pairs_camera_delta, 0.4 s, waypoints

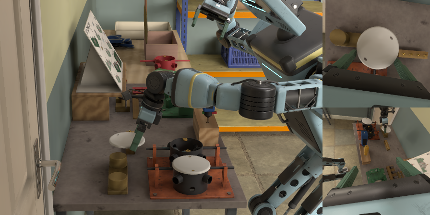R 182 -303 2039, -32 85 -42, -91 -40 -12, 110. L -80 101 1670, -38 85 35, 7 -35 93, 109. Camera 1630, 2 -93 -37

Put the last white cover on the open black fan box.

R: position x=+0 y=+0 z=+0 | L: position x=+107 y=-16 z=-11 rotation rx=-0.5 ry=+23.4 rz=+8.9 grip=-5
